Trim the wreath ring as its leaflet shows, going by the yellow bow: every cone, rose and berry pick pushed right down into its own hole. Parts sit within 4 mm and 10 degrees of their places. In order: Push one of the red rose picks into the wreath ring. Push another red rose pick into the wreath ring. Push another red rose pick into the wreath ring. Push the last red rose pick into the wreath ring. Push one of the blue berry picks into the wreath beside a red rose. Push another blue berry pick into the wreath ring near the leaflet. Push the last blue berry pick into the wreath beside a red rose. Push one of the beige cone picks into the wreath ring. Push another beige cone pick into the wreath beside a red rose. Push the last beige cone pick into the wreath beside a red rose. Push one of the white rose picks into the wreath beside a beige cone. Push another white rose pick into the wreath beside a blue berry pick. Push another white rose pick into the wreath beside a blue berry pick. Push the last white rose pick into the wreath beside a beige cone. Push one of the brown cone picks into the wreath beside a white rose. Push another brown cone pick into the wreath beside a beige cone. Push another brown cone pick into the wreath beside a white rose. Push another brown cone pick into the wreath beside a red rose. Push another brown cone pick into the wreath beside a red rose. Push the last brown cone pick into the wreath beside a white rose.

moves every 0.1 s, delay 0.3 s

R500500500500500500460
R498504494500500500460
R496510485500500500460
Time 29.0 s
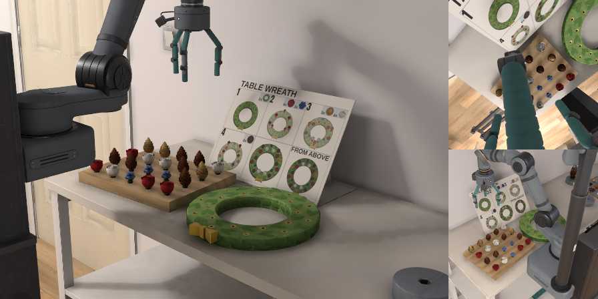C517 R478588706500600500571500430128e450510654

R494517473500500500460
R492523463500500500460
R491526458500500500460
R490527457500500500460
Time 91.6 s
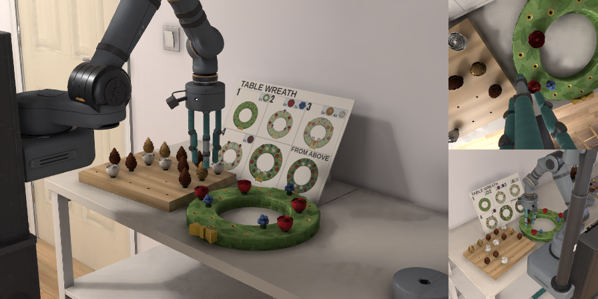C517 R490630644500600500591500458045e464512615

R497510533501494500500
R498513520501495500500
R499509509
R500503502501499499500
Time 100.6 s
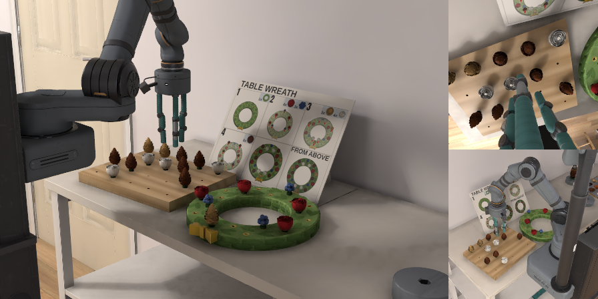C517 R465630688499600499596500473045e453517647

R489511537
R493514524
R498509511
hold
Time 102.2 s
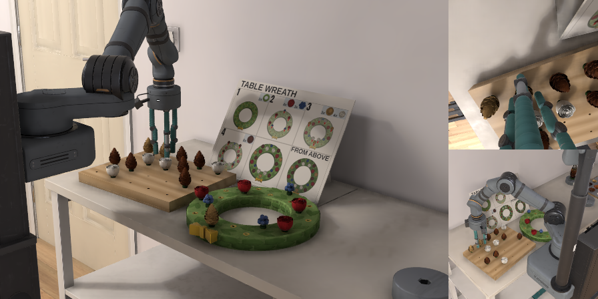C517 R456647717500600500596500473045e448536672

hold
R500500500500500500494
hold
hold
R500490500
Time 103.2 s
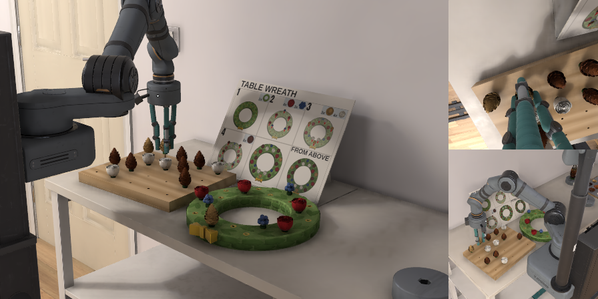C517 R457642717500600501596500473031e448533671

R527477466499500500500
R532490460
R533498459
R533500459
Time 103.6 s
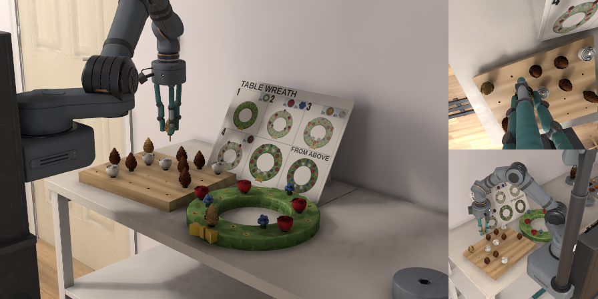C517 R462626710500600501596500473031e450523661

R533500459
R533500459e517499470
R534501458e517499470
R533500458
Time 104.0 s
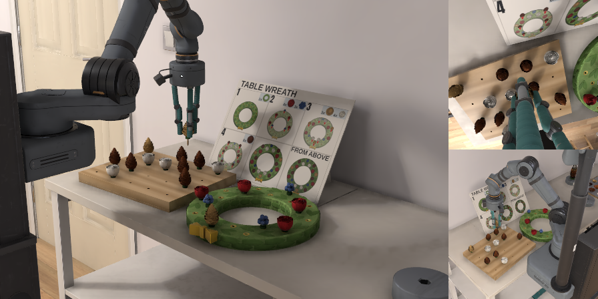C517 R477625692500600501596500474031e457518648

R533500459
R533500459
R533500459
R534500459
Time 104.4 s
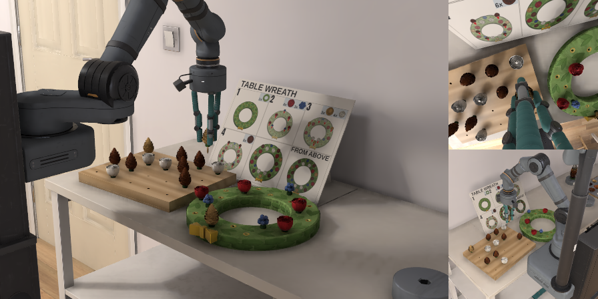C517 R490625676500600501596501474031e464517635

R534500459
R533500459
R533500458
R533500459
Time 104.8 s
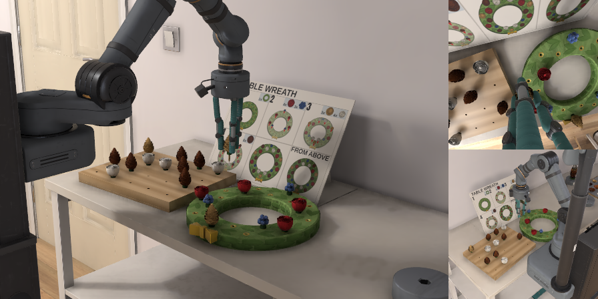C517 R505625658500600501596501474031e472516624

R534501459
R533501459
R533500459
R534500458
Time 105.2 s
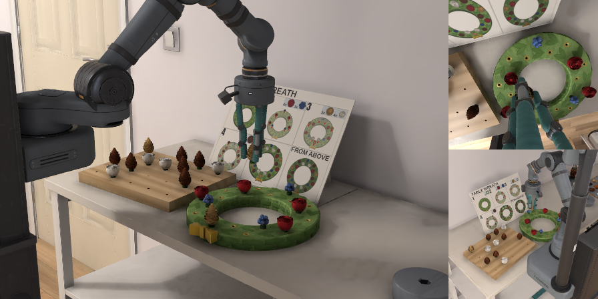C517 R522625638499600501596501474031e479518614

R534500458
R533502459
R532506461
R530511464
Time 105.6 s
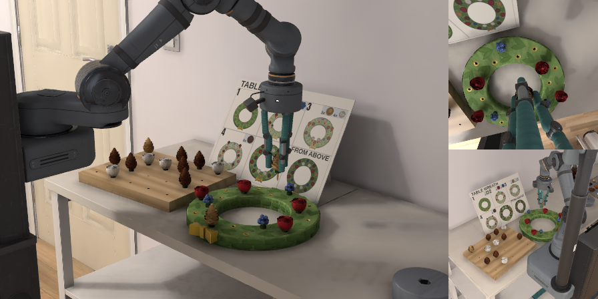C517 R537625620499600501596501474031e487522604

R521516475
R512518486
R505512495
Re500504497
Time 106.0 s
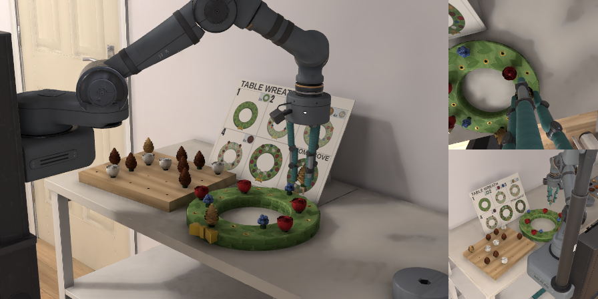C517 R550628604499600501596501474031e496531596

hold
hold
R500510502
R500519503
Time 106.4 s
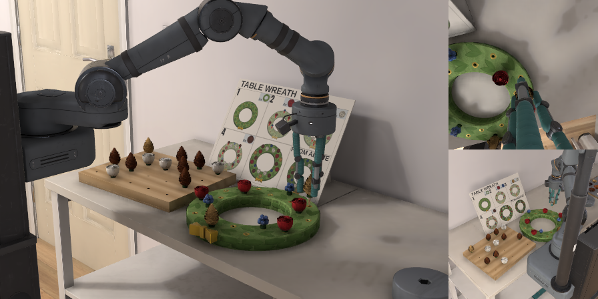C517 R552633602500600500596500474031e499535594

R501523502
R500522501
R500519500
R500515500
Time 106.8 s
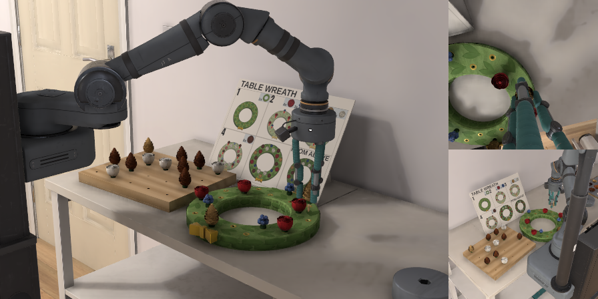C517 R552637602500600500596500474031e500538594

R500514500
R500512500
R500507500
hold
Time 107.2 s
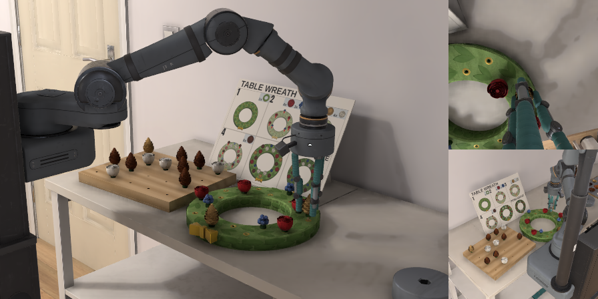C517 R552646602500600500596500474031e502542595

hold
R501502500500500500514
R501501500
hold
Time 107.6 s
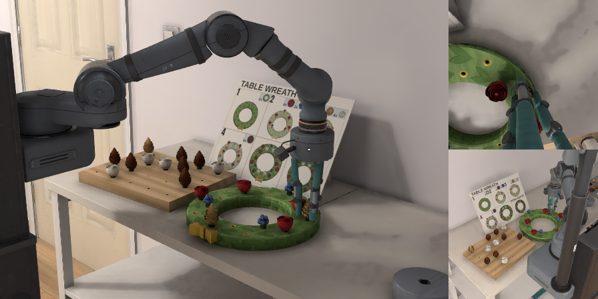C517 R552648602500600501596500473031e502544595

R500499500
hold
hold
hold
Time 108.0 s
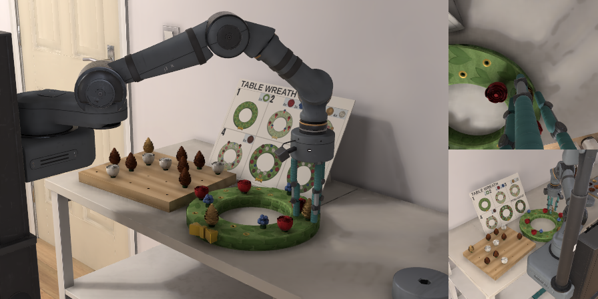C517 R553648602500600501596500473046e503544595

hold
R500487500
R499474501
R493463507
R486460516
R477471529
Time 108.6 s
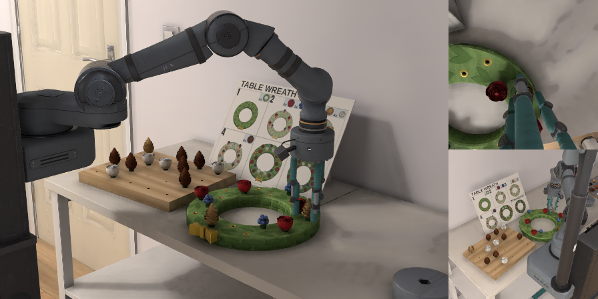C517 R552648602500600501596500473046e502542595

R468487538
R464496543
R463498543e481486522
R463499543e481490521
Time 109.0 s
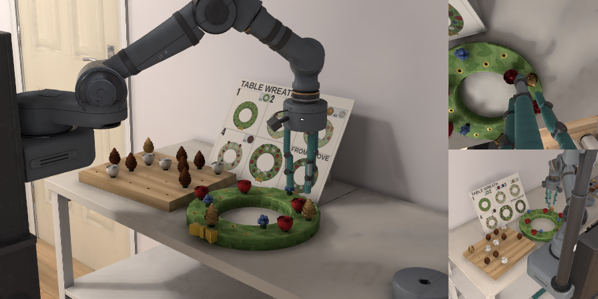C517 R549632607501600501596499473046e495530598

R464500542
R464500542
R464500542
R464500543
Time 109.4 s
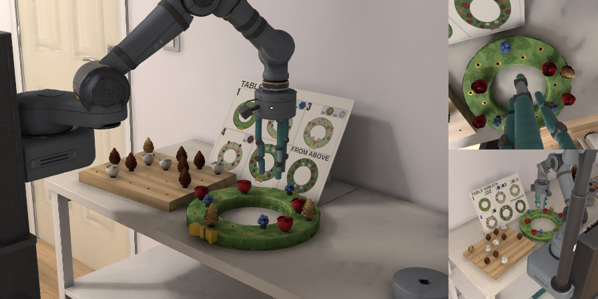C517 R531630627501600500596499473046e485523607

R464500543
R465500542
R464500542
R464500543
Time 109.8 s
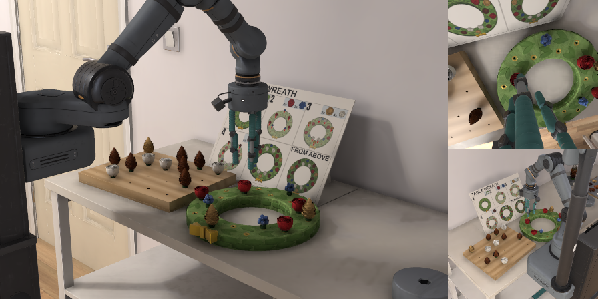C517 R517630643501600500596499473046e477519618

R464500543
R464500542
R464500542
R464500542
